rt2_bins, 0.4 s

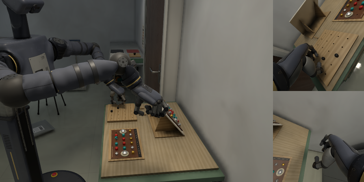R 701 -220 254, 0 0 -100, 100 0 0, 28, tips 16 17 107, 16 77 108, 6 43 74, -10 40 66, -21 39 59. L 433 253 46, 0 0 -100, -99 16 0, 11, tips 17 -28 106, 17 -65 108, 7 -43 74, -10 -40 66, -21 -40 59. Base. Camera 782 -857 625, -19 90 -39, 98 21 1

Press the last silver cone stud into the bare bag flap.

0 128 128 128 128 128 128 180 128 128 128 128 128 128 128 128 128 128 128 128 128 128 128 123 147 124 128 128 128 228 128 128 128 128 128 128 128 128 128 128 128 128 128 128 128 128 128 128
